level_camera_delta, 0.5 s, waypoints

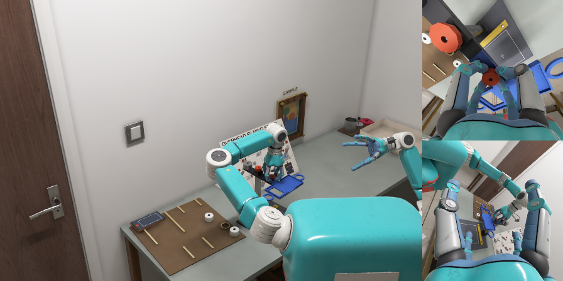R 536 848 1462, -95 7 -30, -30 -1 95, 126, tips 0 -73 123, 72 0 123, 0 72 123, -72 0 123. L 235 1015 1558, -2 100 3, 65 -1 76, 22, tips 0 15 120, 19 0 122, 0 -20 122, -16 0 120. Base. Camera 1253, -1 47 88, 100 3 0

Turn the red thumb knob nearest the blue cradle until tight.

R500500500 L500505501498622503485t500475481i459499463m501542462r536499467 B500500500
